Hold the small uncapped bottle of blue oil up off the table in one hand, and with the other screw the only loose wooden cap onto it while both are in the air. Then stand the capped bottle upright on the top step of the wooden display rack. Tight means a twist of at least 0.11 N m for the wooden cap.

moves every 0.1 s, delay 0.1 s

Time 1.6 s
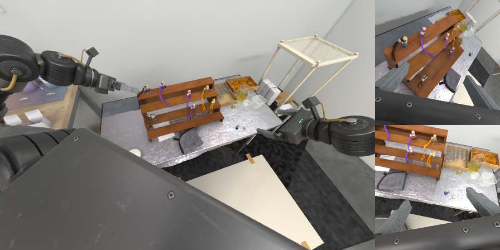C555 R580599325469566568576475559110e646570240 L437587360561566544573474437110e354567294

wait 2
L501500500
L502501501500500499500
L504503501e501505501
L506504502500500498500e502507502
L508505502499499498500e502509503
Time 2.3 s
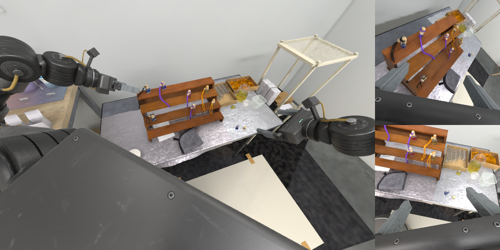C555 R580599325469566568576475559110e646570240 L439588361562566544573473437110e355568294

L509506503499499497500e504510505
L511507503499500497500e505511506
L514508504499500497500e505513507
L516509504500500496500e508512509
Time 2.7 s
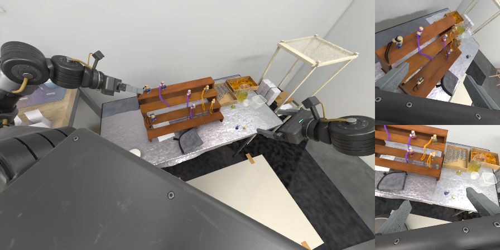C555 R579599325469566568576475559110e646570240 L443590362564564543572469438110e357572297

L519509504500500496500e508514510
L521509503499501496500e509515511
L524508503499501496500e511515514
L526508503499501496500e512514515
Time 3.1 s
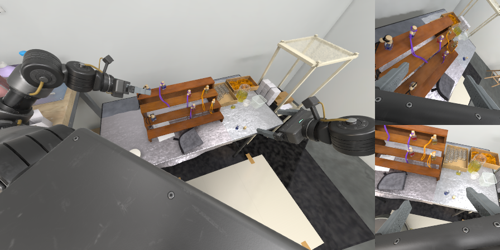C555 R579599325469566568576475559110e646570240 L450594363567561542571465438110e359576300

L529508503499501496500e513515517
L531508502499502496500e514514518
L533507502500503496500e516512519
L535506501500503497500e516510521
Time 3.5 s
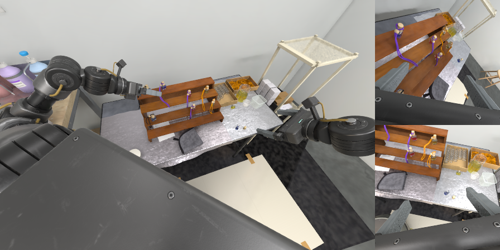C555 R580599325469566568576475559110e646570240 L461597365571558540567461438110e365582307

L536505499500503497500e518509522
L537505498500504498500e519507524
L536504497501504498500e519503523
L536503496501504499500e519500524
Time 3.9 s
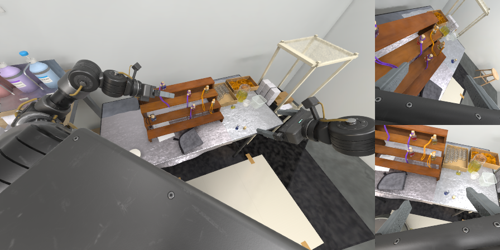C555 R579599325469566568576475559110e646570240 L476600365575555537563458435110e372585317

L534503495502504500500e520498524
L532502495502504501500e520495525
L530503495502504502500e518493524
L528502495503504502500e519489523
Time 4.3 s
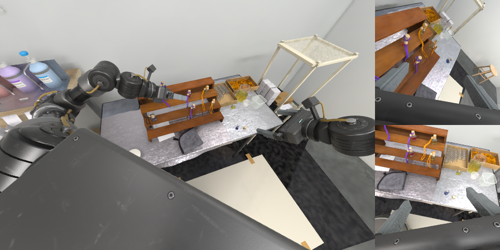C555 R579599325469566568576475559110e646570240 L491601363577554534559460430110e382584330

L525502495503503503500e517488522
L522502496503503503500e518485521
L519503497503503504500e516483520
L516503497504502504500e514484517
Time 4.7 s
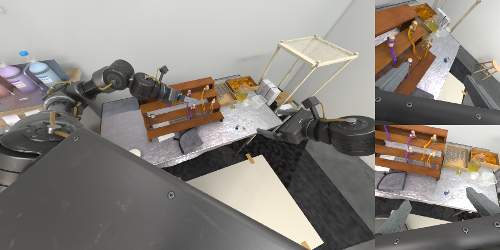C555 R579599325469566568576475559110e646570240 L502602361576556533557466426110e390578338

L513502498504502504500e513483515
L510503499504502504500e511483513
L508503501504501504500e511484512
L506503501504500504500e510484511
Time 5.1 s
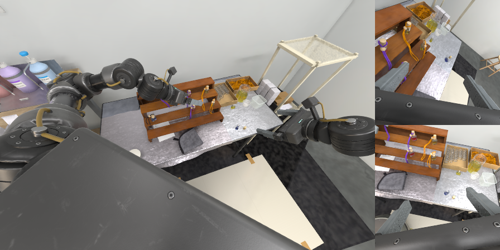C555 R579599325469566568576475559110e646570240 L506604361574558534557473423110e393573343

L504502501504500504500e508484510
L502502501503501504500e508487507
L501501502503501503500e505488505
L501501502503500502500
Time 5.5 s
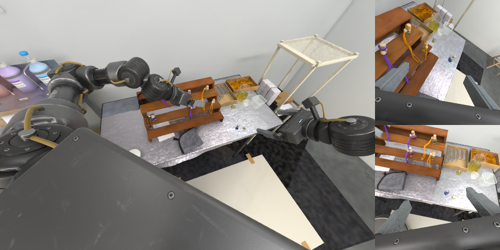C555 R579599325469566568576475559110e646570240 L508605361570561537558481421110e397566347

L500501502502500502500e502490504
L500501501501500502500
hold
L500500500
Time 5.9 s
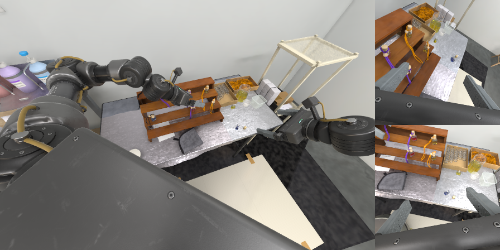C555 R579599325469566568576475559110e646570240 L508605362569562538558484420110e398563348

hold
hold
R499508504501504501495
R498518508502509503487
R496527513503514504500
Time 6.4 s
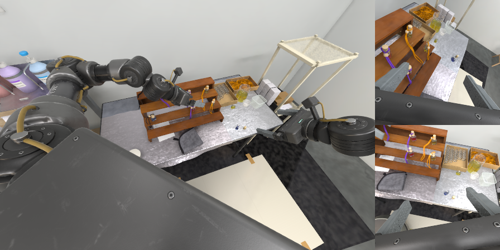C555 R579600326470566569578475558105e646571240 L508605362569562538558484420110e399563348

R495532516504517505492
R494535518505518505500
R494535517505518505492
R495535516505518505500
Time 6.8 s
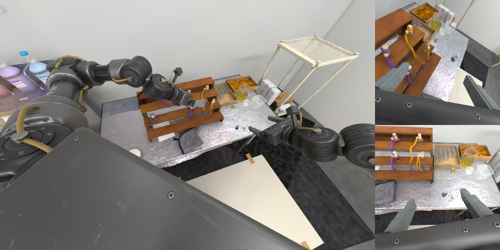C555 R577614333483560579591479536082e638589242 L508605362569562538558484420110e399563348

R495535516505518505492
R496534516505518505500
R496532515504518505492
R497531513504517505500
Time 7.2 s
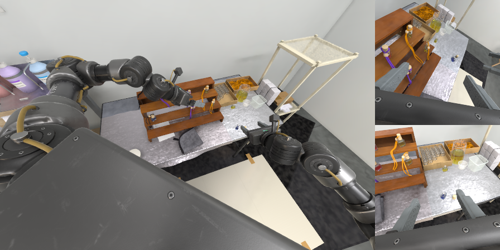C555 R575626339497555584598484514073e628605238 L508605362569562538558484420110e399563348

R498529513504516504500
R499530513504516504493
R499533516505517504500e466518519
R501536519505518504496
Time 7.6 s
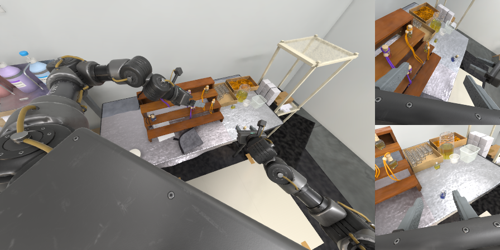C555 R574639344512552585599490491058e616618238 L508605362569562538558484420110e399563348

R505537522505517504500
R507534524504515504500
R509529522503512503500
R508520517502509502500
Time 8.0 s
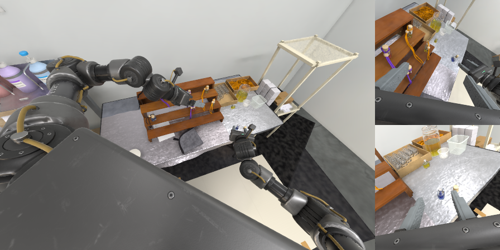C555 R575654353528548583595498469054e602624246 L508605362569562538559484420110e399563348

R505510509
hold
hold
hold
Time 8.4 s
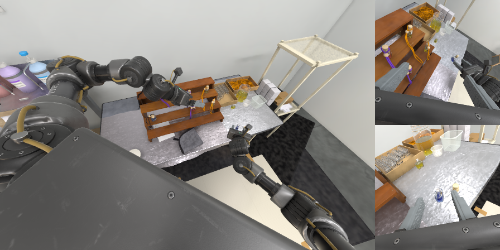C555 R577659357534547581592500462054e596625249 L508605362569562538558484420110e399563348

hold
R500499501
hold
R500499501
hold
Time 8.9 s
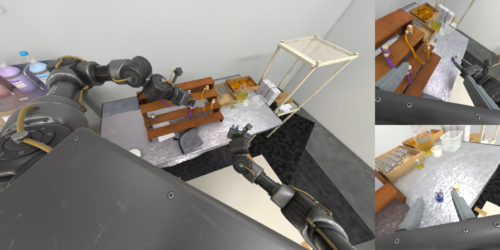C555 R577659358534547581592500462054e596625249 L508605362569562538558484420110e399563348

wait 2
R499500501500505500500
R499500502500510500500
R497500503500515500500
R496501503500519499500
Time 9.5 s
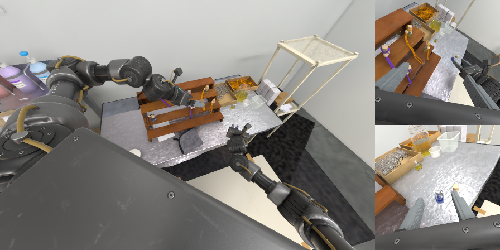C555 R577659358539547579590500456054e592625252 L508605362569562538558484420110e398563348

R496504505500520499500
R499507507500519500493
R507516510500514500500
R513523513500507500492
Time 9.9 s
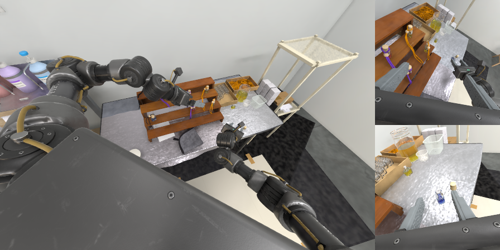C555 R576661361560547565574500432054e572623265 L508605362569562538559484420110e399563348

R514524513
R511519510
R506511506
R502504502500500500500
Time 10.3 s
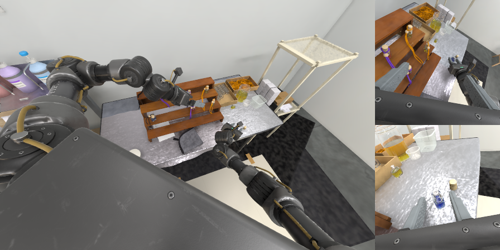C555 R581670366562547563571500430046e568622266 L508605362569562538558484420110e399563348

hold
R500500500500500500460
R500500500500500500460
R500500500500500500460
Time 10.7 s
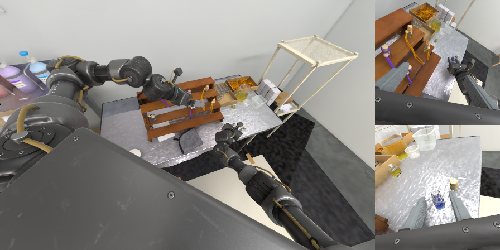C555 R582670366562547563571500430041e568622266 L508605362569562538558484420110e399563348

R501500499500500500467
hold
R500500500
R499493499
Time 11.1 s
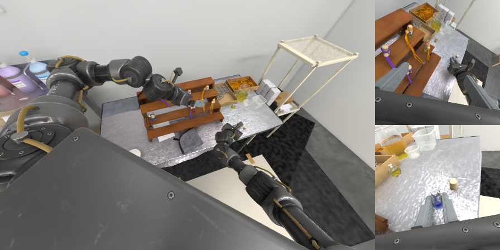C555 R582670366562547563571500430018e568622266 L508605362569562538558484420110e399563348

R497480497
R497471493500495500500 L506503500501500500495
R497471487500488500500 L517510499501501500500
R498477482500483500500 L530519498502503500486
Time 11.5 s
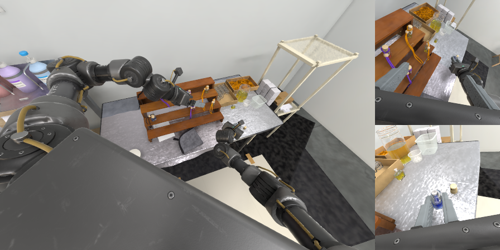C555 R581663364561547564573500431019e573622265 L509606362569562539558485420110e400564348

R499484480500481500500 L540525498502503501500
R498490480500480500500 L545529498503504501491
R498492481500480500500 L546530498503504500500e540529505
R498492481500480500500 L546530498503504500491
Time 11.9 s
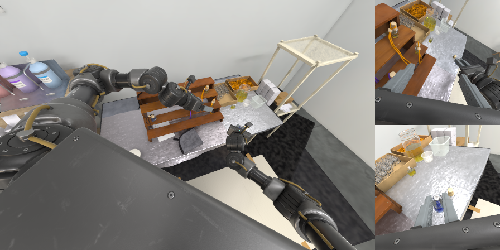C555 R579656356540547578589500454019e597624250 L526617362570561537554488417087e417577352

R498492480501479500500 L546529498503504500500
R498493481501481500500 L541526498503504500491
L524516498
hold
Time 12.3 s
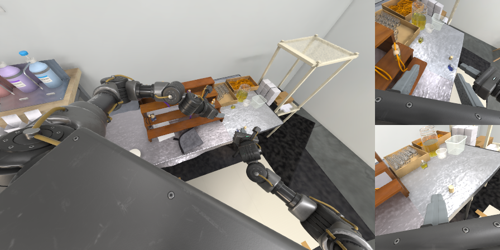C555 R579653348520547586598500478000e610622238 L543628361572560535550491414069e430586352

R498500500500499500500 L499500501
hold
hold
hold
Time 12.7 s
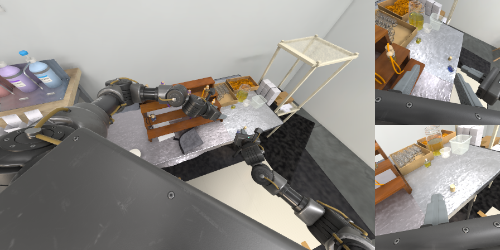C555 R579652348518547587598500480000e611622237 L544628361572560535549491414069e430586352

R500507499500502500528
R499513498500504500540
R499516498500505500540
R501514499500505500540
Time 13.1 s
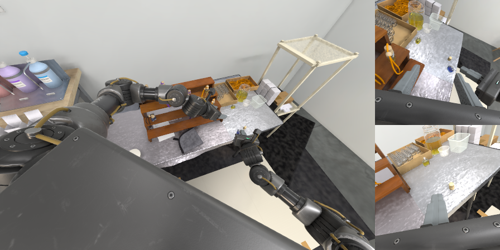C555 R579656348521547586597500476011e608624238 L544628361572560535549491414069e430586352

R500510499500503501536
R500504499
hold
hold
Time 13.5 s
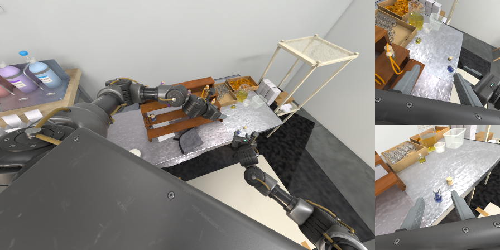C555 R579659347524547585596501473054e606625238 L544628361572560535549491414069e430586352

hold
hold
R499499501500505499500
R497500503500510499500
R495503506500514500500
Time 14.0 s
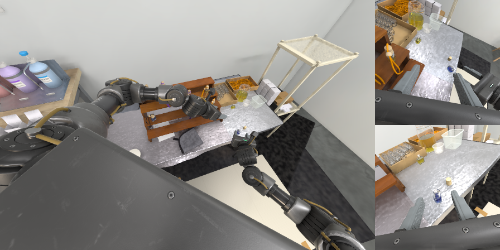C555 R578659348529547583594500467054e602626241 L544628361572560535549491414069e430586352

R496507509500516500493
R502516514500511500500
R507523517500505500492
R510524516
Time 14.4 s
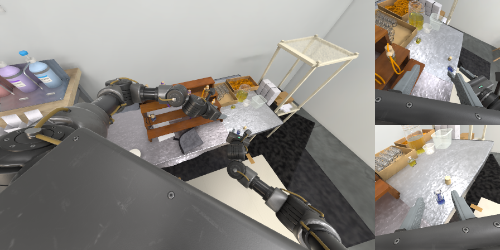C555 R579665353542547578588500453046e591628248 L544628361572560535549491414069e430586352

R507518513
R504510507499500500500
hold
hold
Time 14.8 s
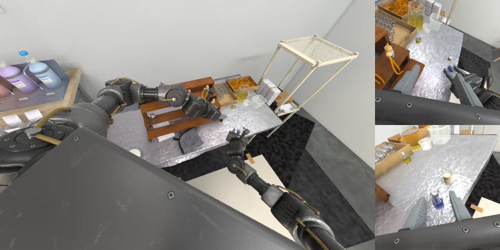C555 R581670357542547578588500453046e589628249 L544628361572560535549491414069e430586352

R500500500500500500460
R500500500500500500460
R500500500500500500460
R500500500500500500464
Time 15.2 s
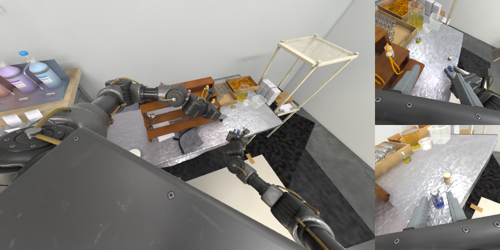C555 R581670357542547578588500453022e588628249 L544628361572560535549491414069e430586352

hold
hold
R500497499
R499486498
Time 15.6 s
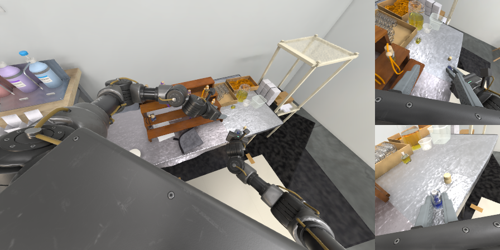C555 R581670357542547578588500453018e589628249 L544628361572560535549491414069e430586352

R498474495500498500500
R497469489500492500500
R498471483501486500500
R498478481501482500500
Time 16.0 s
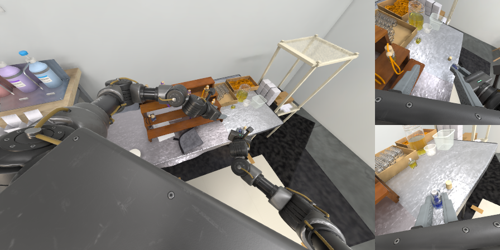C555 R580660353536547580591500459018e594627247 L544628361572560535549491414069e430586352

R498484481500480500500 L502501499500500500496
R497489481500480500500 L512508499501501500500
R497490480500480500500 L524516499502502500488
R497492480500479500500 L537523498502504500500
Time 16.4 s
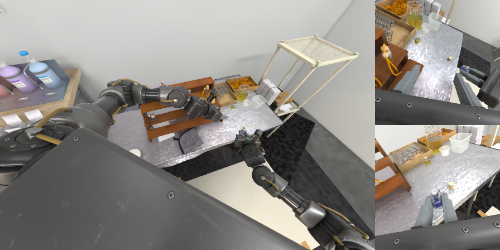C555 R579653345511547588599499488018e615621233 L549631361573559535548492413057e434589351

R498491480500479501500 L544528498503505500493
R498491479500479501500 L548530498503505500500
R497491479500480501500 L548531497503504501494
R497492478499480500500 L547531498503504500500
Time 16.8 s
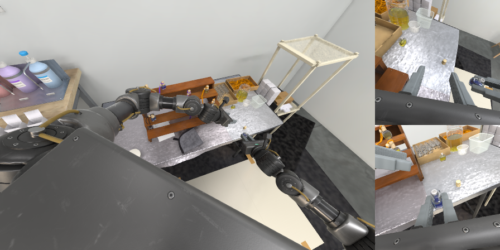C555 R577649336487546588599500515018e628611225 L567643360574559532542496409044e451596347

R497492479499480500500 L545532499503504500500
R498494482499483500500 L540532502503504500500
R498495486500487501500 L535533504502503500500
R499497492500493501500 L528530507502502500500
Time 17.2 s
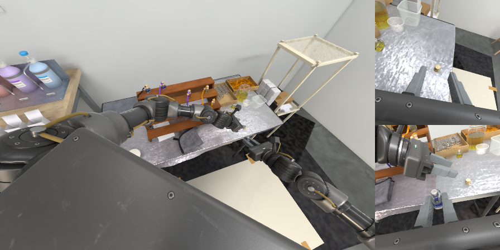C555 R576647330469547582593499536018e634604221 L582655361576558530538499407044e465599343

R500499497 L521525506501501500497
L511514504
L503506502500500500497
hold
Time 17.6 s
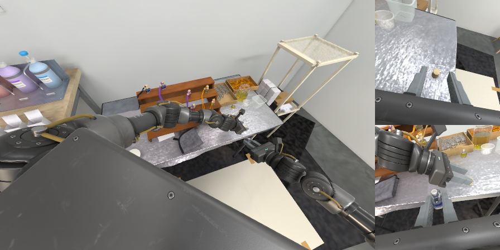C555 R576646328465547581592500540018e636602220 L590663363576558529536500407041e477602336

hold
hold
hold
hold
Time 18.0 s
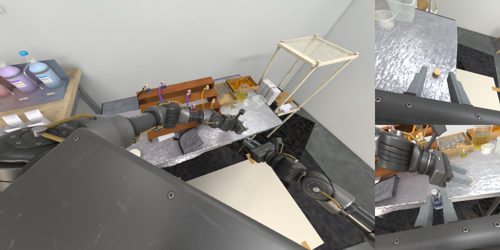C555 R577646328465547581592500540018e636602220 L590663363576558529536500407041e477602336

hold
hold
hold
R499500499
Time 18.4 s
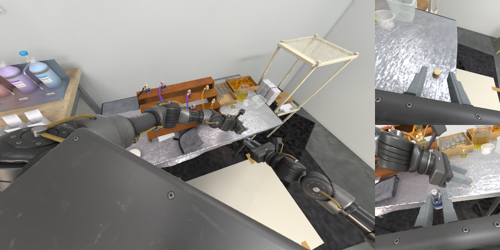C555 R577646328465547581592500540018e636602220 L590663363576558529536500407041e477602336

hold
hold
R500500500
hold
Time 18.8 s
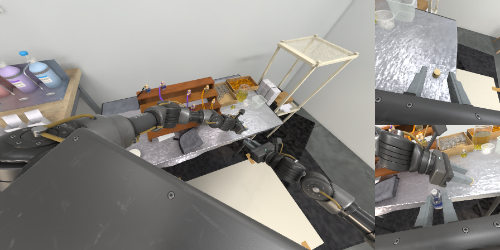C555 R576646328465547581592500540018e636602220 L590663363576558529536500407041e477602336

L501501500500500500492
L506506502
L511511503500500499491
L512513504
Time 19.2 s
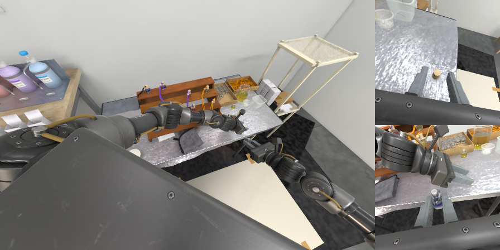C555 R576646328465547581592500540018e636602220 L592665363576558529536500407033e479602335

L510512503
L505507501
hold
hold
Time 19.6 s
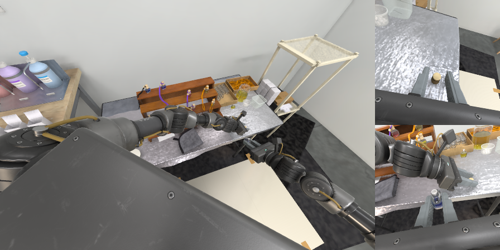C555 R576646328465547581592500540018e636602220 L595669364577557529536500407032e485603331

L499500500500500500468
L500500500
hold
hold
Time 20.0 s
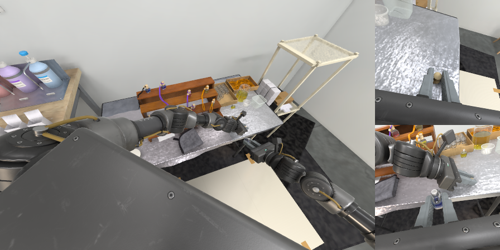C555 R576646328465547581592500540018e636602220 L595669364577557529536500407016e485603331

L499497500
L497486499
L493473498
L482464492500501500500
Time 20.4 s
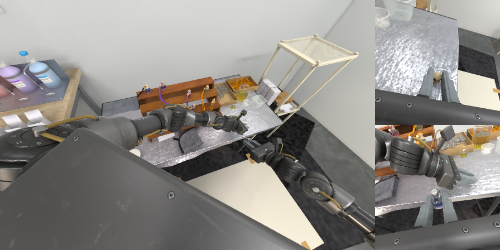C555 R576646328465547581592500540018e636602220 L594665364577557530536500407016e483602332

L471462486500502500500
L461466481500503500500
L456470478500504500500
L455474477
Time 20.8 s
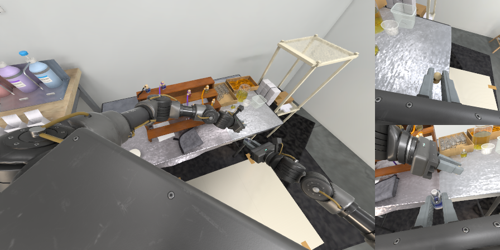C555 R576646328465547581592500540018e636602220 L581651358577557528534500406016e467599342

R499500501 L455475477500503500500
R491500505 L455475477500504500500
R481500509 L455474477500504500500
R471500514 L454474477499503500500
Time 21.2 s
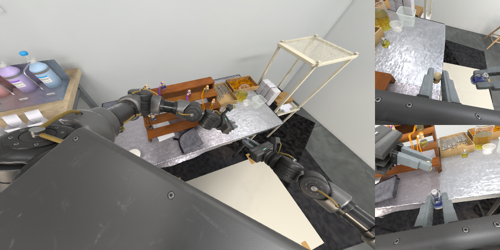C555 R574646330465547581592500540018e636603221 L563640349579557525530500405016e447595348

R464499518 L455475477499503500500
R461499520 L459478478500504500500
R462500519 L466483480500504501500
R469500515 L487497489500503501500
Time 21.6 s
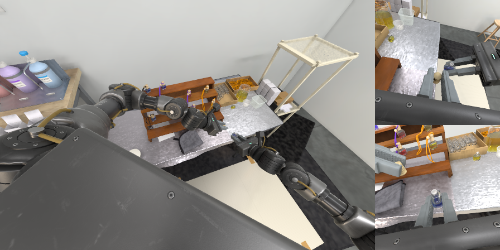C555 R558646338465547581592500540018e626610233 L544630338580557521525500403016e428589350

R478500511 L507508497
R489500506 L513510501
hold
hold
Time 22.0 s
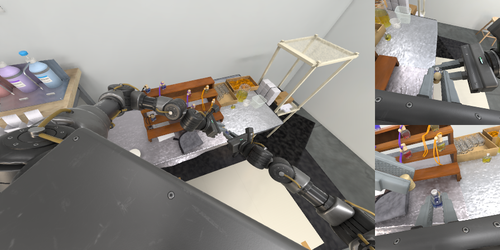C555 R552646341465547581592500540018e622613238 L546632338579558519524500403016e429591349

R499499499
hold
L506501501
L516503503
